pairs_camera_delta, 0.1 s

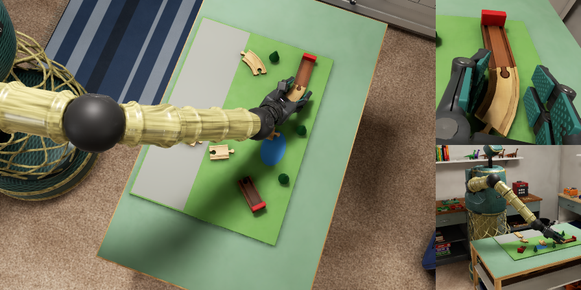R 228 -155 1487, 54 -43 72, 74 65 -16, 54. Camera 1409, 4 -29 -96

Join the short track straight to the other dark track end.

position x=-1 y=-3 z=-13 rotation rx=+0.0 ry=+0.1 rz=+0.5 grip=+6
